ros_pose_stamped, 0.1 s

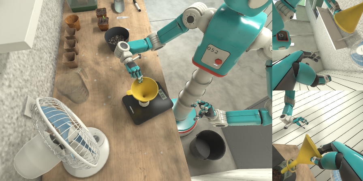R 343 -207 157, 34 61 -72, 26 68 69, 0, tips 10 27 82, 15 36 83, 4 36 82, -6 28 37, -14 28 34. L 348 50 188, 86 -34 38, 51 60 -62, 40, tips 10 -6 82, 15 -56 83, 4 -56 83, -6 -27 44, -14 -26 40. Camera 621 9 738, -35 -30 -89, -60 80 -3
right_pose: {position: {x: 0.3429, y: -0.2072, z: 0.1566}, orientation: {x: 0.187, y: 0.908, z: 0.357, w: 0.114}}
right_gripper: {position: 0.0000}
right_thumb: {thumb_x: 0.0096, thumb_y: 0.0270, thumb_z: 0.0820}
right_index: {index_x: 0.0149, index_y: 0.0360, index_z: 0.0825}
right_middle: {middle_x: 0.0036, middle_y: 0.0359, middle_z: 0.0825}
right_ring: {ring_x: -0.0063, ring_y: 0.0281, ring_z: 0.0367}
right_little: {little_x: -0.0144, little_y: 0.0279, little_z: 0.0337}
left_pose: {position: {x: 0.3479, y: 0.0498, z: 0.1882}, orientation: {x: -0.097, y: 0.547, z: -0.439, w: 0.706}}
left_gripper: {position: 0.0402}
left_thumb: {thumb_x: 0.0103, thumb_y: -0.0056, thumb_z: 0.0824}
left_index: {index_x: 0.0154, index_y: -0.0556, index_z: 0.0827}
left_middle: {middle_x: 0.0042, middle_y: -0.0558, middle_z: 0.0829}
left_ring: {ring_x: -0.0064, ring_y: -0.0269, ring_z: 0.0439}
left_little: {little_x: -0.0138, little_y: -0.0259, little_z: 0.0396}

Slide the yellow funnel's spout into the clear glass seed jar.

right_pose: {position: {x: 0.3422, y: -0.2071, z: 0.1459}, orientation: {x: 0.187, y: 0.909, z: 0.356, w: 0.114}}
right_thumb: {thumb_x: 0.0108, thumb_y: 0.0374, thumb_z: 0.0782}
right_index: {index_x: 0.0143, index_y: 0.0317, index_z: 0.0810}
right_middle: {middle_x: 0.0034, middle_y: 0.0307, middle_z: 0.0806}
right_ring: {ring_x: -0.0063, ring_y: 0.0282, ring_z: 0.0365}
right_little: {little_x: -0.0140, little_y: 0.0271, little_z: 0.0345}
left_pose: {position: {x: 0.3478, y: 0.0498, z: 0.1882}, orientation: {x: -0.097, y: 0.547, z: -0.438, w: 0.707}}
left_gripper: {position: 0.0408}
left_thumb: {thumb_x: 0.0099, thumb_y: -0.0054, thumb_z: 0.0824}
left_index: {index_x: 0.0153, index_y: -0.0557, index_z: 0.0827}
left_middle: {middle_x: 0.0043, middle_y: -0.0560, middle_z: 0.0830}
left_ring: {ring_x: -0.0064, ring_y: -0.0270, ring_z: 0.0437}
left_little: {little_x: -0.0136, little_y: -0.0263, little_z: 0.0392}
